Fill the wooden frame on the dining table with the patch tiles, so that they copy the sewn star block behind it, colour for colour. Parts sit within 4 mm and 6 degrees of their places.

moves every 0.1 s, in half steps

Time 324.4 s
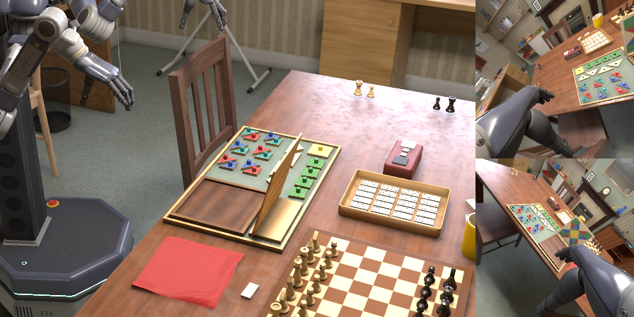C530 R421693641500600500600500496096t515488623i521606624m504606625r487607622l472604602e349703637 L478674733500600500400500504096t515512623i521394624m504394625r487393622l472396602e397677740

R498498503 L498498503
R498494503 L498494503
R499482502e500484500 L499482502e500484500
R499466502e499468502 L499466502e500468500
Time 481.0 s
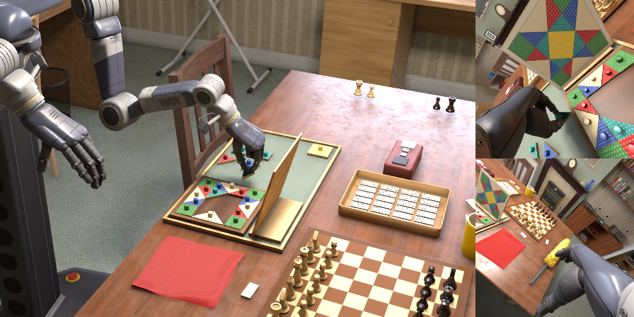C530 R427668516500600500597500475096t515488623i521606624m504606625r487607622l472604602e356678527 L513739641503599517407497537000t515464624i516441626m507456568r490459560l478460555e423717675

L481500456492462495500
L482500457491462496500t501494498i501507498
L482498457492462497500t501493498m500500499r499499499l500500499
L481498459492464497500m500499498
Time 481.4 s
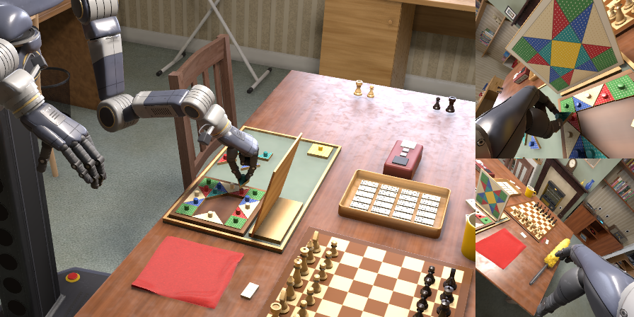C530 R427668516500600500597500475096t515488623i521606624m504606625r487607622l472604602e356678527 L509739631502599511400501509000t516464624i516441626m507456568r490459560l478460554e423716671

L483500460491464499500t501494498
L484500463491462499500t501493498
L487508472491466499500t501494498e499490468
L491518485493472500500t500495499i500505499
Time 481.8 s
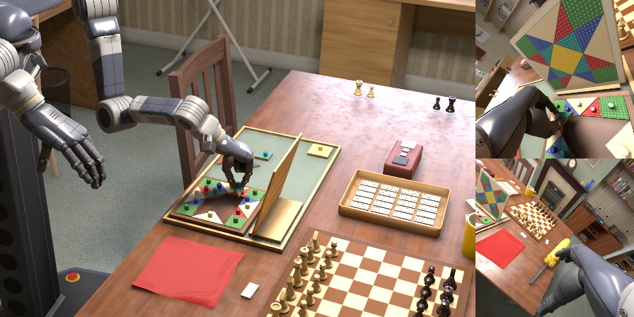C530 R427668516500600500597500475096t515488623i521606624m504606625r487607622l472604602e356678527 L506741622501600505402502479001t516464624i516441626m507455566r490458559l478460554e423714665

L494524494493484500500m500501501
L499526502492494502500r500500501l501500501
L499518504i501505498m500501502
L499506502497500501500
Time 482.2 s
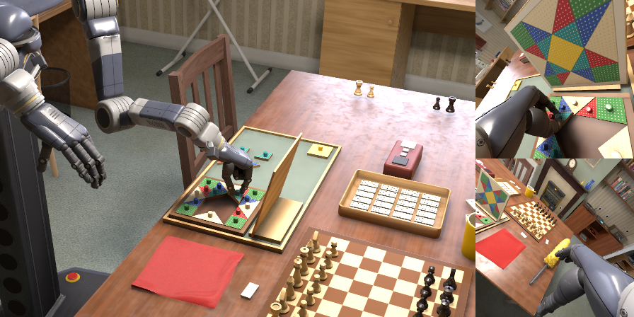C530 R427668516500600500597500475096t515488623i521606624m504606625r487607622l472604602e356678527 L505745621500600501403500474000t515464624i516441626m507456567r490458560l478460554e422714665

hold
hold
hold
L497500505504510498500
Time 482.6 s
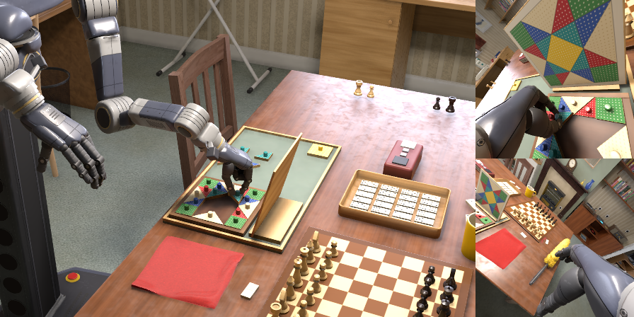C530 R427668516500600500597500475096t515488623i521606624m504606625r487607622l472604602e356678527 L505745621500600501403500475000t515464624i516441626m507456568r490458560l479460555e422714665

L496502507509520494500
L497504505506516494500
L498508503
L501510503500502500500
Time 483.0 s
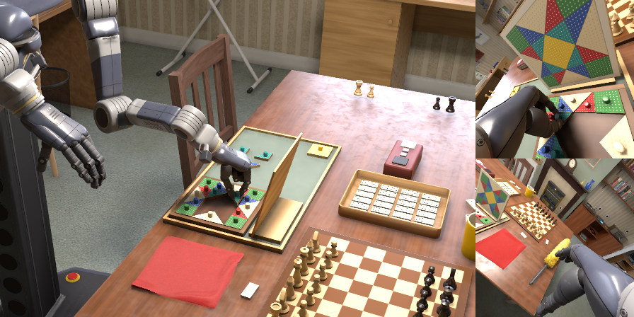C530 R427668516500600500597500475096t515488623i521606624m504606625r487607622l472604602e356678527 L505747622503600504401504484000t515464624i516441626m507456568r490458560l479460555e421715668

L502510504
L501508506
hold
hold
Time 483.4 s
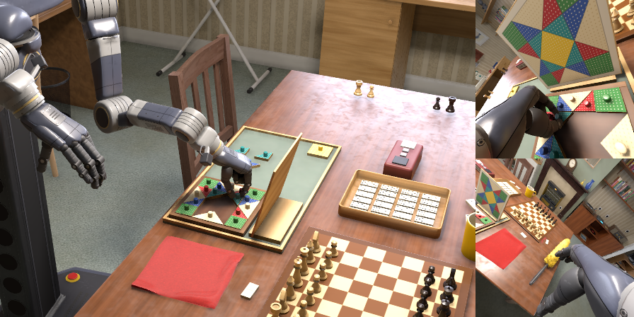C530 R427668516500600500597500475096t515488623i521606624m504606625r487607622l472604602e356678527 L505748622503600504401504485000t515464624i516441626m507456568r490458560l479460555e421716669

hold
L499500502t500497499i500503499
Lt500499500i500501500
Lt500501500i500499500
Lt500503500i500498500
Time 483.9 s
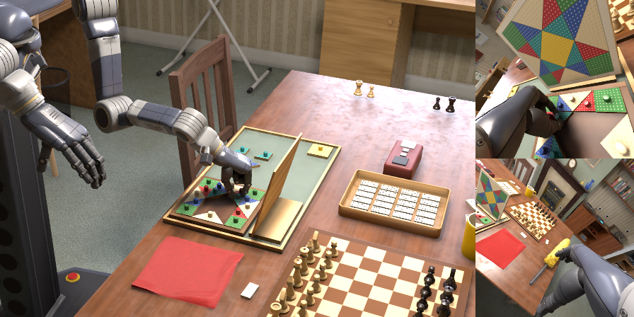C530 R427668516500600500597500475096t515488623i521606624m504606625r487607622l472604602e356678527 L505748622503600504401504485002t515465625i516440626m507456568r490458560l479460555e421716669

L499496502t500504500i500496500
L499494502t500506500i499495500m500500501r500500501
L499482502t500506500i499495500m500500502r500501503l500500502
L499470504m500501503r500502503
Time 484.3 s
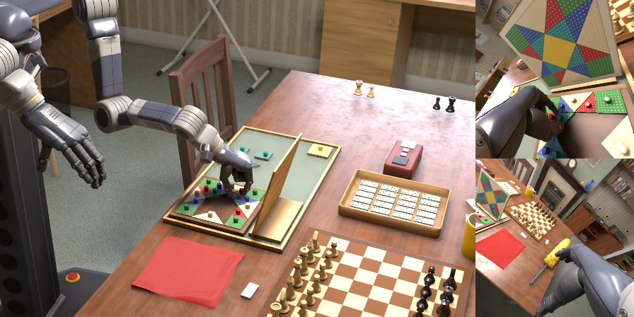C530 R427668516500600500597500475096t515488623i521606624m504606625r487607622l472604602e356678527 L505746622503600504401504485011t515471625i515435626m507457569r490459562l478460556e421715668

L502474516500494500500m500501503r500502503l500500503
L505486529499490502500m500500503r500500502
L508494550497486501500r500500502
L512498570497482501500m499499502l500500501
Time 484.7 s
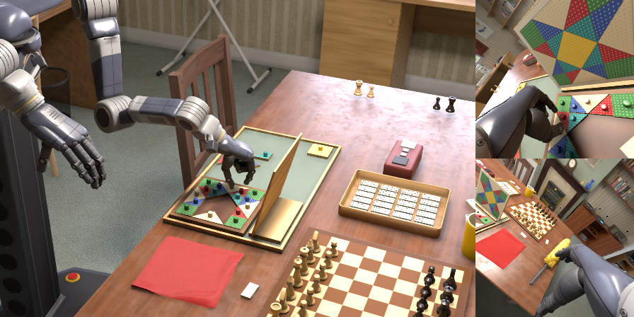C530 R427668516500600500597500475096t515488623i521606624m504606625r487607622l472604602e356678527 L507743630502600503403503476012t515472625i515433626m507457573r490460565l478460558e421716669

L514500584497482501500r500500502
L516500589497482501500l500501501
L516500592497482501500m500500501
L516500592499482502500
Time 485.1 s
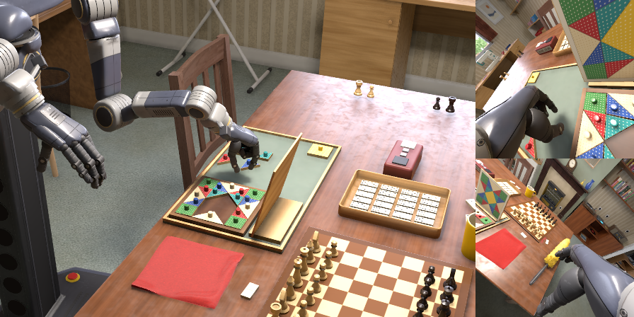C530 R427668516500600500597500475096t515488623i521606624m504606625r487607622l472604602e356678527 L510743649501600501407502463012t515472625i515433626m506457574r490460566l478461559e419717675

L516498589499482502500l501501501
L514500588499482502500
L513508575498484499500l501500500
L509516556498488499500
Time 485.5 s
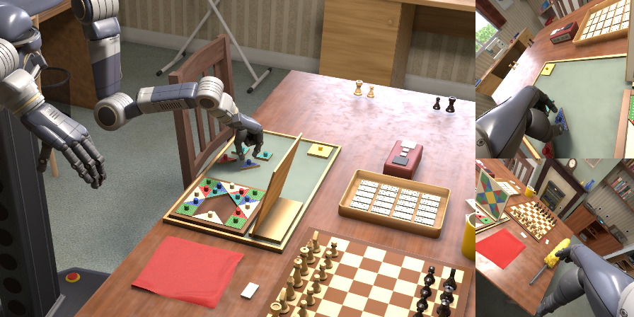C530 R427668516500600500597500475096t515488623i521606624m504606625r487607622l472604602e356678527 L513744666500600500413500451012t515472625i515433626m506457574r490460566l479461560e419718678

L504512531
L501504510500498500500
hold
hold
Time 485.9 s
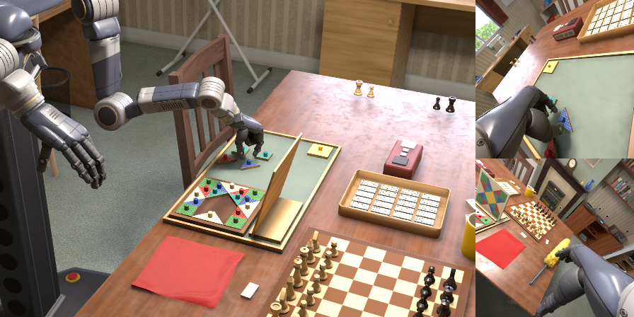C530 R427668516500600500597500475096t515488623i521606624m504606625r487607622l472604602e356678527 L514746669500600500413500450012t515472625i515433626m506457574r490460566l479461559e419718678

hold
L499498502
hold
hold
L499498502
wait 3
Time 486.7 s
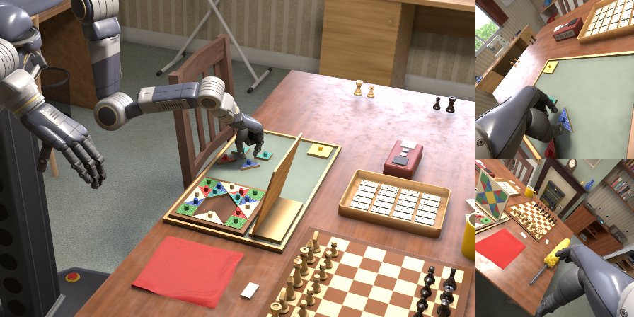C530 R427668516500600500597500475096t515488623i521606624m504606625r487607622l472604602e356678527 L514745669500600500413500450012t515472625i515433626m506457574r490460566l479461559e419718678

L501512503t500494500i501507500
L501522506
L499522504i501507500
L498516503t500495500i501507500
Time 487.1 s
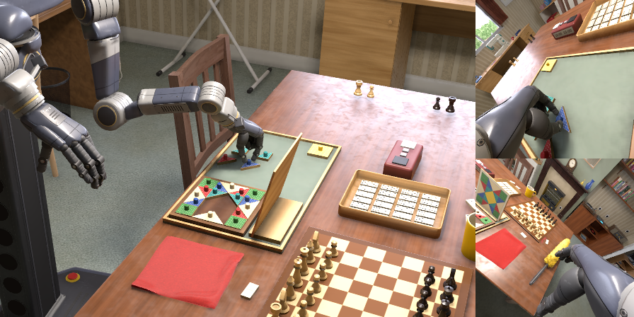C530 R427668516500600500597500475096t515488623i521606624m504606625r487607622l472604602e356678527 L514749669500600500413500450003t515467625i516440626m506457574r490460566l479461559e418718679

L498510503t500495500i500506500
Lt500497500i500504500
L499500502t501496498i501506497m500500499r500500499
Lt501493497i502508496m500500497r500500497l500500497
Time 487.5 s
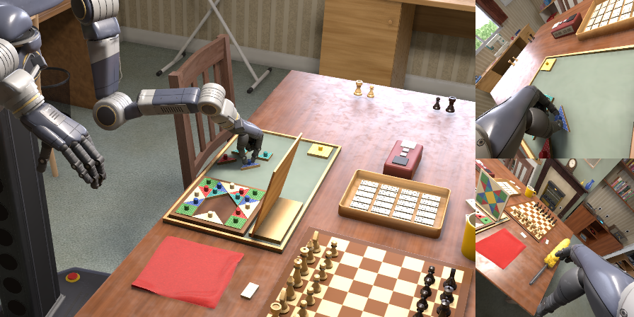C530 R427668516500600500597500475096t515488623i521606624m504606625r487607622l472604602e356678527 L514750669500600500413500450002t515466625i516442627m506457574r490460566l479461559e418719679

hold
Lt500490498i501509498m500500497r500500497
L499496502m500500497r500500497l501499498
L499486502m500500497r500500497l501499498
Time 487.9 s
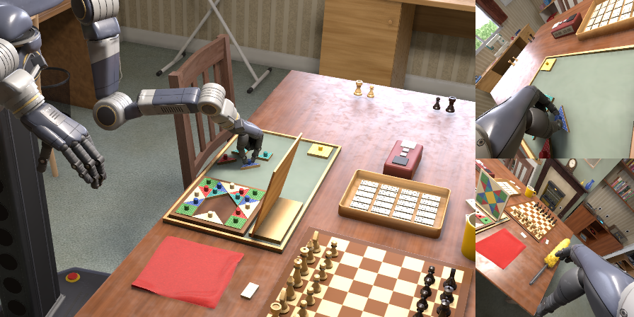C530 R427668516500600500597500475096t515488623i521606624m504606625r487607622l472604602e356678527 L514750669500600500413500450001t515465625i516443626m506456570r490460562l479460556e418719679

L497472501500502500500
L497464493500510500500t501491498m500500497r500499497l500500498
L495462485500520500500
L491470470500528500500
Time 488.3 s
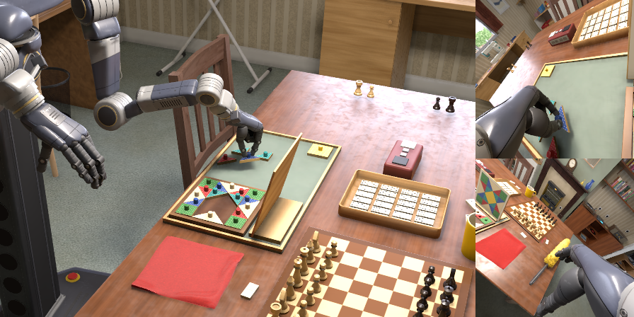C530 R427668516500600500597500475096t515488623i521606624m504606625r487607622l472604602e356678527 L513742666500600500409500459001t514465625i516443626m506456567r490459559l479460554e419718679

L488480456500534500500
L485488447499536502500t502491497m500499499r500499499l500499499
L482496443499536502500
L482500443500536500500
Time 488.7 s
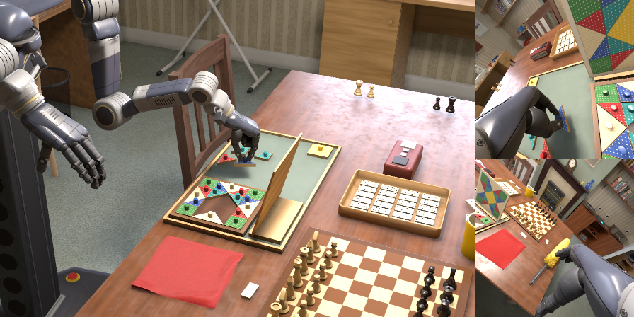C530 R427668516500600500597500475096t515488623i521606624m504606625r487607622l472604602e356678527 L510740654500600501401500486001t515465625i516443626m506455566r490459558l478459553e418719679

L482500443498536499500
L484498444498536499500
L484500444500538500500
L483500441499536502500
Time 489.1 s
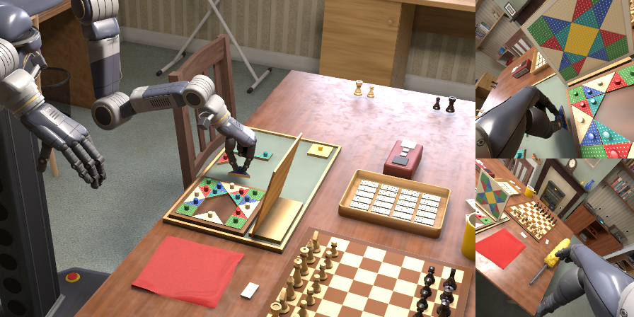C530 R427668516500600500597500475096t515488623i521606624m504606625r487607622l472604602e356678527 L507740643500600501401500510001t515465625i516443626m506455566r490459558l478459553e417719680

L483498441499536502500
L484498444498536499500
L484498444498536499500e503496485
L482498443498536499500
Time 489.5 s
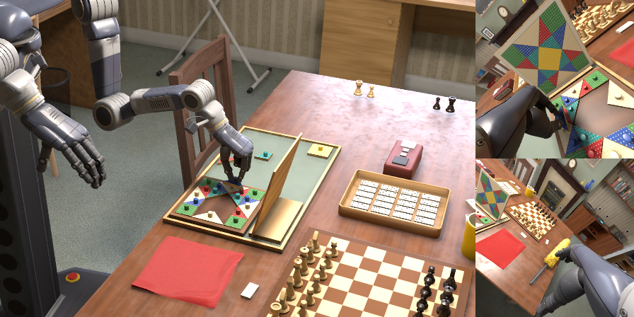C530 R427668516500600500597500475096t515488623i521606624m504606625r487607622l472604602e356678527 L504740628500600500408500540001t515465625i516443626m506455566r490459558l478459553e419718677

L482500443500536500500
L484500444500536500500
L485498442497536501500
L483498441497536501500
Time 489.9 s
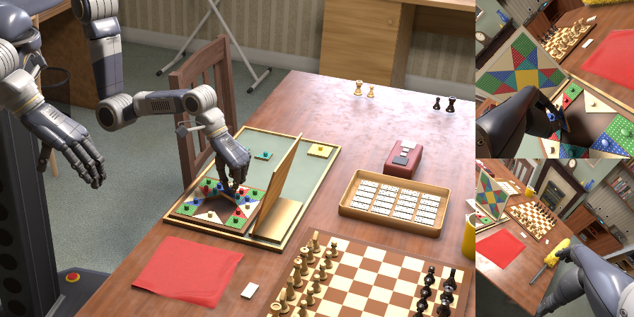C530 R427668516500600500597500475096t515488623i521606624m504606625r487607622l472604602e356678527 L500740614500600500423500564001t515465625i516443626m506455566r490459558l478459553e421717674

L482498443500536500500
L484498449500536500500
L485500454497536501500
L490504465497532501500
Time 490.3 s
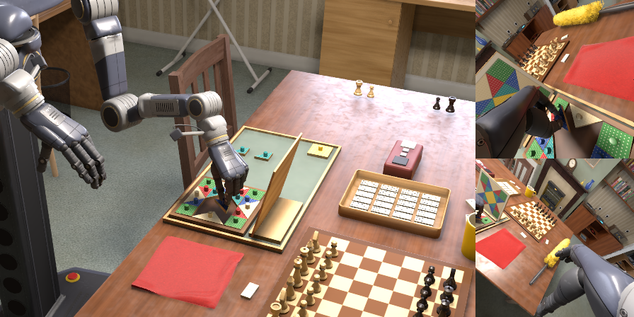C530 R427668516500600500597500475096t515488623i521606624m504606625r487607622l472604602e356678527 L497741603500600500443500582001t515465625i516443626m506455566r490459558l478459553e426715670

L493510478500524500500
L496518492500512500500
L498522499
L498516503
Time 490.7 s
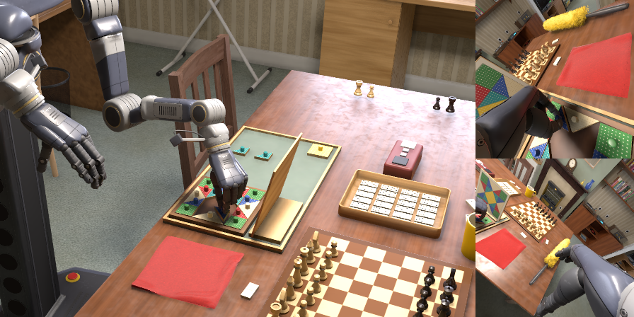C530 R427668516500600500597500475096t515488623i521606624m504606625r487607622l472604602e356678527 L497745601500600500450499587001t515465625i516443626m506455566r490459558l478459553e427714669

L499504504498500499500
hold
L499498502
hold
L501500503499504497500
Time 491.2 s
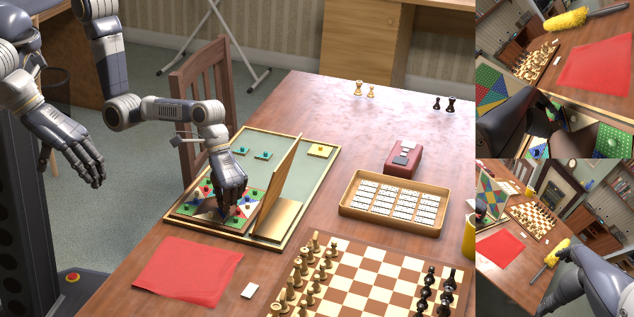C530 R427668516500600500597500475096t515488623i521606624m504606625r487607622l472604602e356678527 L497745601500600500450500587001t515465625i516443626m506455566r490459558l478459553e427715669

L502502504501506496500
L499506504499504497500
L498508503
L497508501
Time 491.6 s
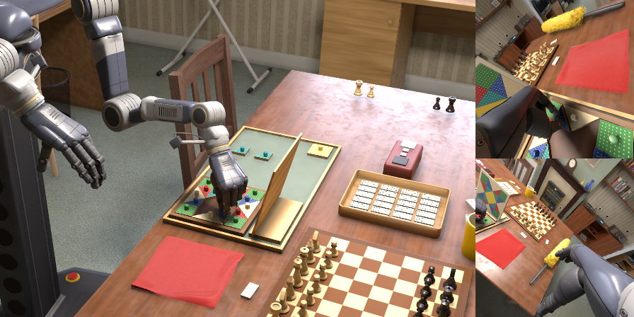C530 R427668516500600500597500475096t515488623i521606624m504606625r487607622l472604602e356678527 L497746601502600500453501588001t515465625i516443626m506455566r490459558l478459553e426715670

L498508496
L499506494
L499502497
hold
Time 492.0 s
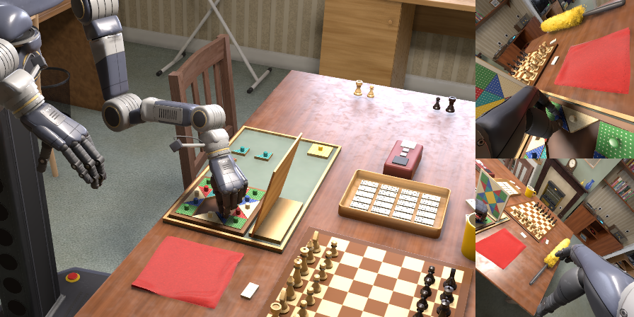C530 R427668516500600500597500475096t515488623i521606624m504606625r487607622l472604602e356678527 L497748600502600500453501588001t515465625i516443626m506455566r490459558l478459553e426715670

Lt500492498
hold
hold
L499500502t501495498i501506498
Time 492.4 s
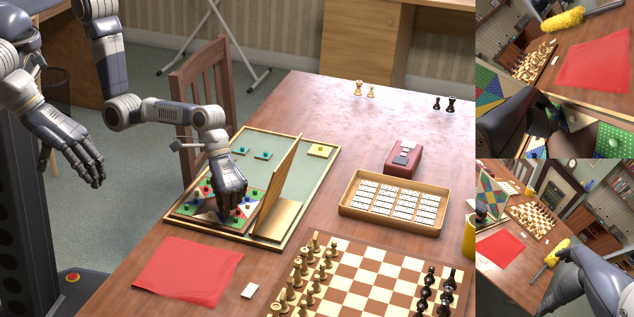C530 R427668516500600500597500475096t515488623i521606624m504606625r487607622l472604602e356678527 L497748600502600500453501588001t515466625i516443626m506455566r490459558l478459553e426715670

L499502502t500499500i500501500
L499500502t501501500i500498500
L498498503t500502500i499497500
L498496503t501503500i500496500
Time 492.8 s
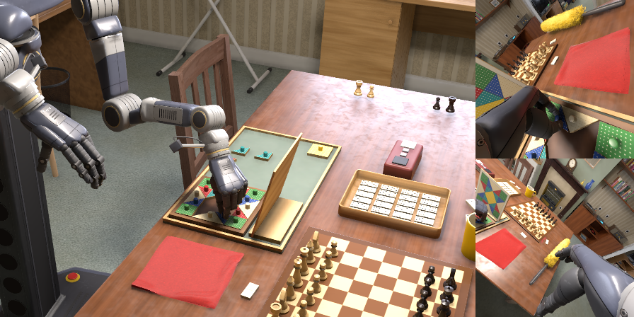C530 R427668516500600500597500475096t515488623i521606624m504606625r487607622l472604602e356678527 L497748600502600500453501588004t515467625i516441626m506455566r490459558l478459553e426715670

L499494502t500506499i499493499m500500501r500500501l500500501
L499482502t500506499i499492499m500500502r500500502
L499470504t500504499i499494499m500499504l501503503
L499476516500494500500t500501500i500497500m500501506r500503504l501502504
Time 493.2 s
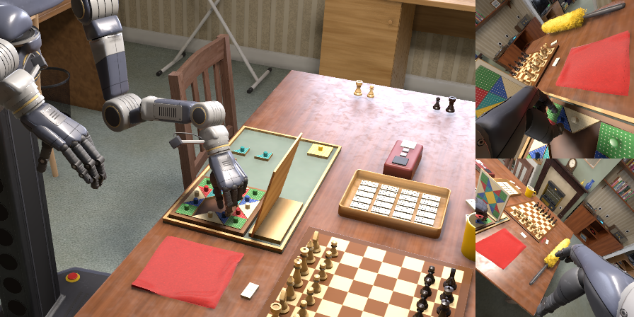C530 R427668516500600500597500475096t515488623i521606624m504606625r487607622l472604602e356678527 L497745600502600500453501588014t515473624i515434625m506455568r490459560l478460554e427715670

L500488533500486500500r500502504
L500496558500480500500i500501500m500501504
L501498579499476502500r500500502l500500502
L498500594499476502500m500500502r500500502
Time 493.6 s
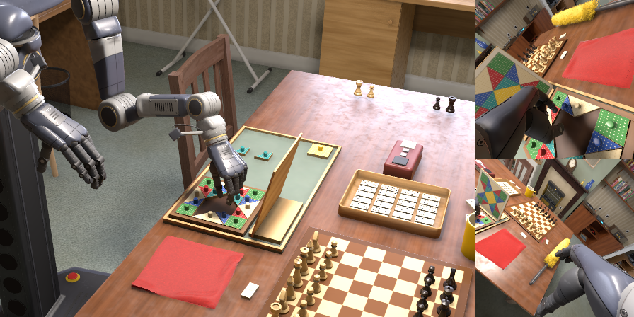C530 R427668516500600500597500475096t515488623i521606624m504606625r487607622l472604602e356678527 L497743612502600499441501581013t515473624i515433625m506456573r490461564l479461558e422717675

L498500602500476500500l500500502
L500500603502476501500r500499501
L500500603502476501500r500499501
L500500603499476502500
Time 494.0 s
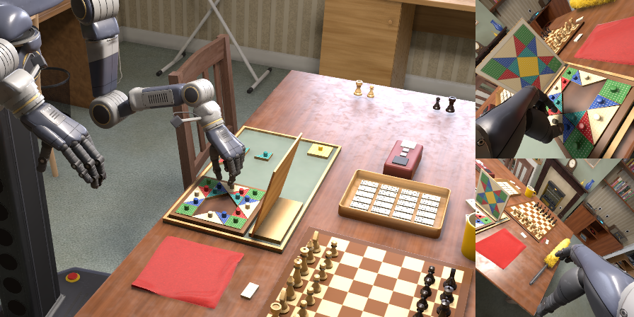C530 R427668516500600500597500475096t515488623i521606624m504606625r487607622l472604602e356678527 L497743631501600500429501570013t515473624i515433625m507457574r490460565l479461559e414719685

L500500603499476502500
L500500605502476501500
L499500604502476501500
L500500603500476500500
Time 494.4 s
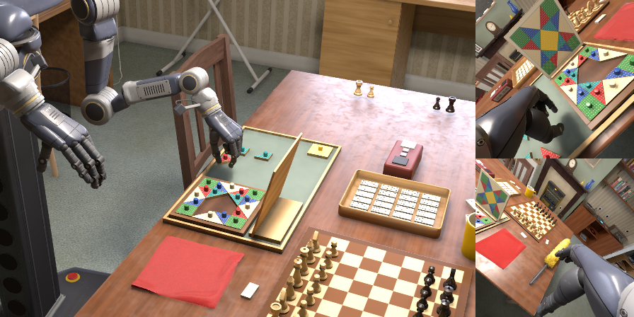C530 R427668516500600500597500475096t515488623i521606624m504606625r487607622l472604602e356678527 L497743654501600500417501556013t515473624i515433625m507457574r490460566l479461559e406720691

L499500600500476500500
L500508584502478501500
L500516562502482501500
L500512533
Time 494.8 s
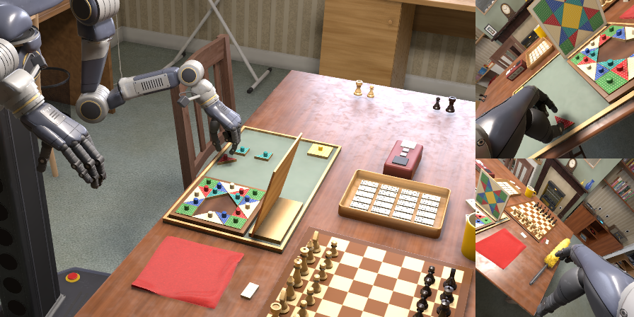C530 R427668516500600500597500475096t515488623i521606624m504606625r487607622l472604602e356678527 L497745675500600500408500540013t515473624i515433625m507457574r490460566l479461559e402719693

hold
L499500502
hold
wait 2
L499510502t500495500i500505500
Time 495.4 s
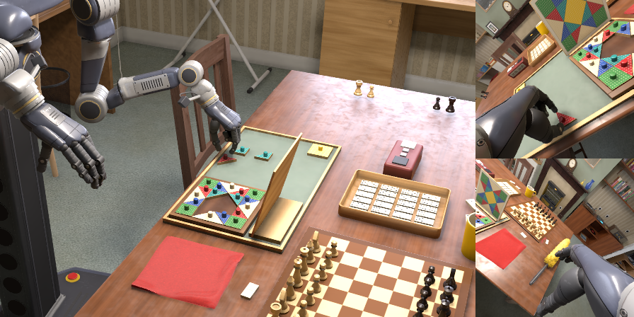C530 R427668516500600500597500475096t515488623i521606624m504606625r487607622l472604602e356678527 L497746676500600500408500539013t515473624i515433625m507457574r490460566l479461559e401719693

L502520501
L502522501t500495500i500505500
L499516502t500495500i501506500
L499508502t500496500i501505500
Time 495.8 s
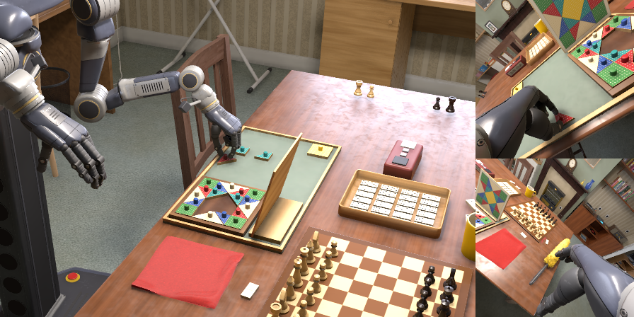C530 R427668516500600500597500475096t515488623i521606624m504606625r487607622l472604602e356678527 L497750676500600500408500539004t515467624i515439626m506456574r490460566l479461559e400719693

Lt500496500i501506500
Lt500499499i500502499
Lt501495498i501506498m500500498r500500499l500500499
Lt501493498i501507498m500500497r500500497l501500497
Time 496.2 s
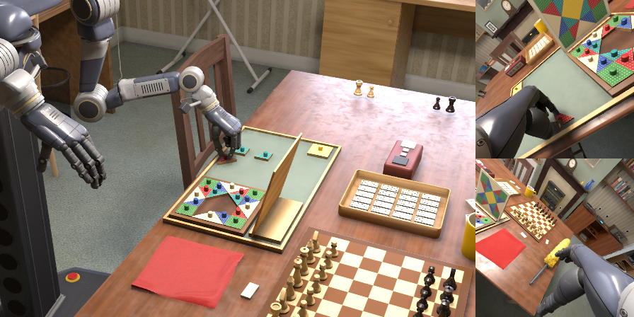C530 R427668516500600500597500475096t515488623i521606624m504606625r487607622l472604602e356678527 L497750676500600500408500539002t515466624i516442626m506456574r490460566l479461559e400719694

L498500503i501506498
L498498503m500500497r500500497
L499486502m500500497r500500497l500500498
L500472500m500500497l500500498
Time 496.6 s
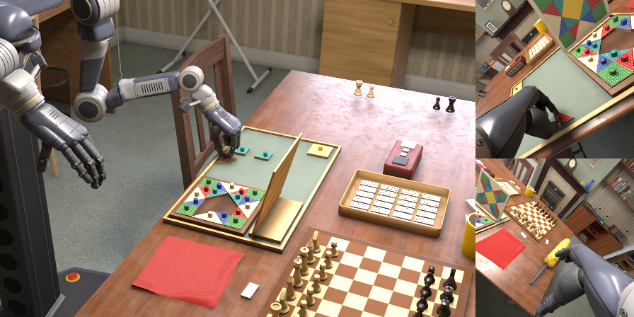C530 R427668516500600500597500475096t515488623i521606624m504606625r487607622l472604602e356678527 L497749676500600500408500539001t515465624i516442625m507456570r490460562l479461556e400719693

L500464488
L503464471m500500497r500499498l500499498
L505470446
L507480423
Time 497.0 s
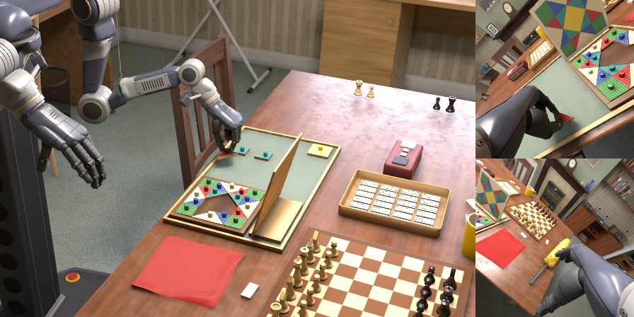C530 R427668516500600500597500475096t515488623i521606624m504606625r487607622l472604602e356678527 L498742669500600500408500539001t515465624i516442625m507456567r491459560l479460554e404720692

L503490408m500500498r499499499l500499499
L498496401
L492498399
L486500400
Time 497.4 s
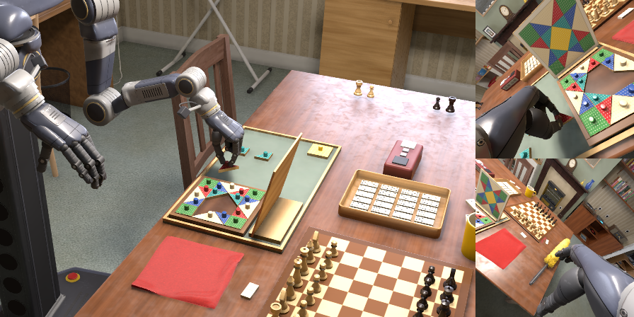C530 R427668516500600500597500475096t515488623i521606624m504606625r487607622l472604602e356678527 L498741647500600501408500539001t515465624i516442625m507456565r490459559l478459553e410720688

L479500400
L474498401e518498469
L466498406499498502500e514496468
L459498409e511496472
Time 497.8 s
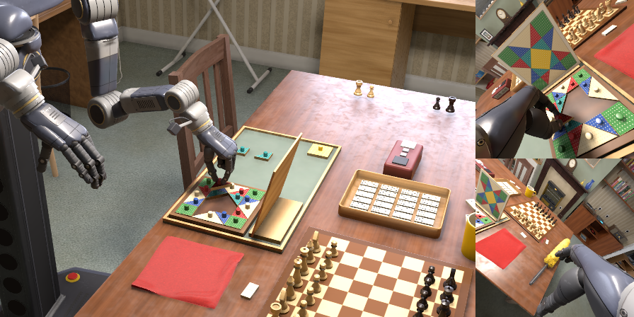C530 R427668516500600500597500475096t515488623i521606624m504606625r487607622l472604602e356678527 L493741625500600500408500538001t515465624i516442625m507456565r490459559l478459553e414719682

L455500415498500499500
L455500427
L465504448
L476510470
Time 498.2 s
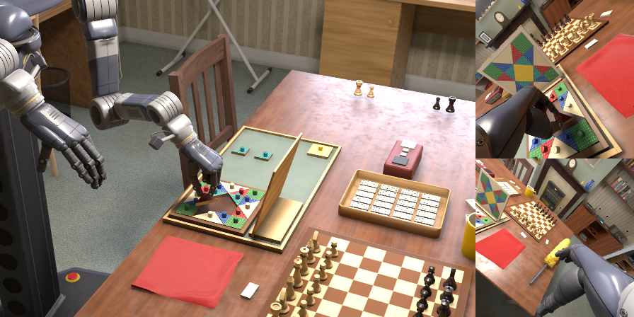C530 R427668516500600500597500475096t515488623i521606624m504606625r487607622l472604602e356678527 L484741609500600500408500538001t515465624i516442625m507456565r490459559l478459553e416718678

L487518487
L495520497
L498514503
hold
